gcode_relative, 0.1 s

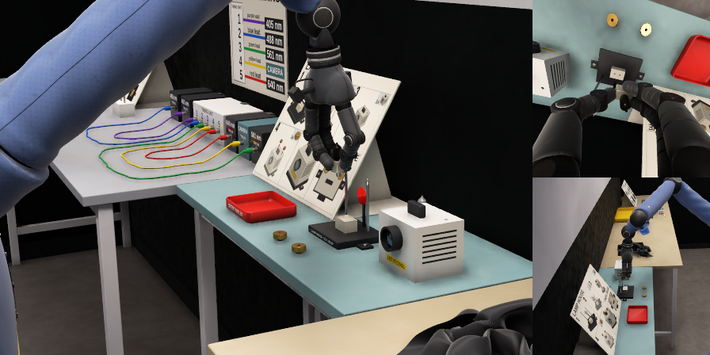R 766 60 147, 14 2 -99, -27 96 -2, 14, tips 0 -19 174, 15 11 175, -15 24 178. Base. Camera 169 -1402 525, 29 92 -25, 95 -31 -3

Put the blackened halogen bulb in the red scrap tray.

G91 G1 X-10.5 Y21.1 Z0.1 A-0.1 B3.1 C0.8 S0.4
